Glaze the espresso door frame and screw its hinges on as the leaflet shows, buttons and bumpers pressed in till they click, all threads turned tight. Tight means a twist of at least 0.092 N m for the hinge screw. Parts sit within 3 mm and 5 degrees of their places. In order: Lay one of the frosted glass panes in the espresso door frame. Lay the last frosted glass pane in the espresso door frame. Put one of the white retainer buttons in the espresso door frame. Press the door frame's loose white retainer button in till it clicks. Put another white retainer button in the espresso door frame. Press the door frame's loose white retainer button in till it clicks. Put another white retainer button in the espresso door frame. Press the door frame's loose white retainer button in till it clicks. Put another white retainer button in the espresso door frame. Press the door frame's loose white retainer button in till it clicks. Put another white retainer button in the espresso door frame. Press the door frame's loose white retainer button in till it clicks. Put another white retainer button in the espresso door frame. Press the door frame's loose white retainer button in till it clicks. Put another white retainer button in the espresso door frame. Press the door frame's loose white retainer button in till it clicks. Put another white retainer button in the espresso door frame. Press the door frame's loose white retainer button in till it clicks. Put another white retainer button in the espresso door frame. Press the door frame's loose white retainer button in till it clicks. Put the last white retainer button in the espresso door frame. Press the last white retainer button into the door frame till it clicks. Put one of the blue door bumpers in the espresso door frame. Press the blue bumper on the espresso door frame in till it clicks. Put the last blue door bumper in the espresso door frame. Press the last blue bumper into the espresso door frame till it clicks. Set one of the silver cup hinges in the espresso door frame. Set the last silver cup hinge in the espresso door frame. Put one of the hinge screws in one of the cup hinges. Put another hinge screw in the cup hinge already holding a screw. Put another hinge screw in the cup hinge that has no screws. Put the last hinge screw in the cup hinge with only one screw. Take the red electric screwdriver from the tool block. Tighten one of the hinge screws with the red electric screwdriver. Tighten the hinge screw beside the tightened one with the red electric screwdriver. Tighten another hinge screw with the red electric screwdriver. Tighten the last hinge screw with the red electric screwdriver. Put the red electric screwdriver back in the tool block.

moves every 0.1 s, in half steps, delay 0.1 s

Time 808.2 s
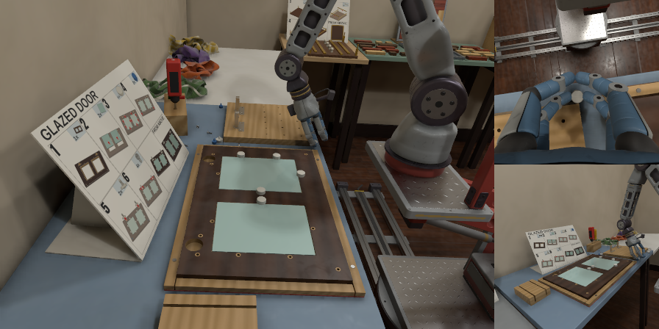C531 R560623501546589495487501401000t519491643i518506642m482517646r482485646e571483490

R498470499
R493456495
R484454488
R458462470500498500500
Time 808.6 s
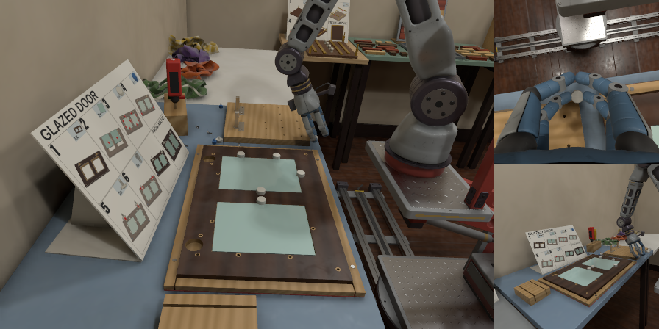C531 R560618501546589495487501401000t519491643i518506642m482517646r482485646e576481488

R430476450501496498500
R414484438501496498500
R410488436500496500500
R410492436499496502500
